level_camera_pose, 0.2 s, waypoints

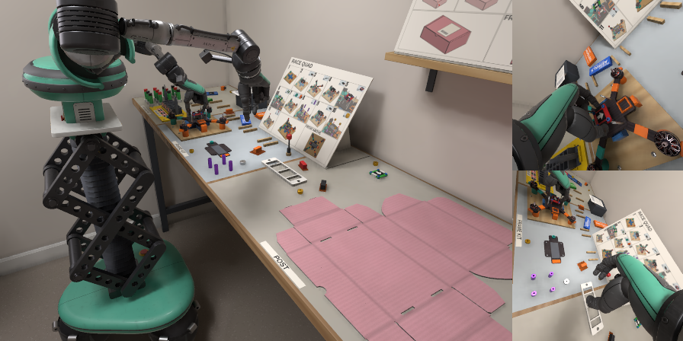R -21 308 932, 1 100 1, 20 -1 98, 44, tips 15 17 124, 23 76 126, 6 76 125, -10 40 66, -21 39 60. L -239 420 1303, -8 99 14, -88 -1 -48, 24, tips 15 -19 124, 15 -72 125, 6 -45 63, -10 -43 56, -22 -41 51. Base. Camera 494, 0 47 88, 100 1 0
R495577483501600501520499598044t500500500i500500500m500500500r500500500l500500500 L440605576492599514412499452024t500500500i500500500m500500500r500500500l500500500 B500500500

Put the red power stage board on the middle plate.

Rr500500499 L440606576492599514412500452009t501490499i501509498l501501501
